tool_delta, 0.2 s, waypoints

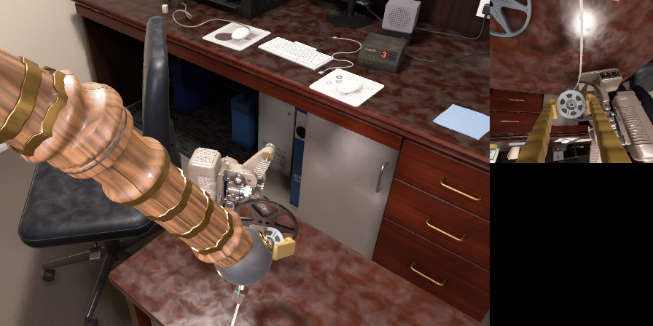R 50 824 721, 17 70 70, -97 0 24, 72. Camera 1015, 0 63 78, 100 0 0

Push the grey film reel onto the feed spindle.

R480516487499481500491
